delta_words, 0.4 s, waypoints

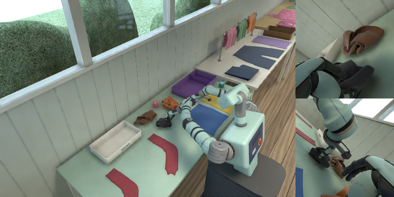R 305 1169 1479, -49 87 -12, -84 -50 -21, 49, tips 13 8 105, 17 70 105, 3 70 105. L 121 1227 1356, -24 97 -4, 96 25 15, 7, tips 12 -31 104, 18 -50 105, 3 -51 105. Base. Camera 1267, -3 59 80, 100 5 0

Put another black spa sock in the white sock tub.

R right 0 open 1t500500500m500500500 L right 8 away 2 open 16t501511501i500492500m500494500 B500500500
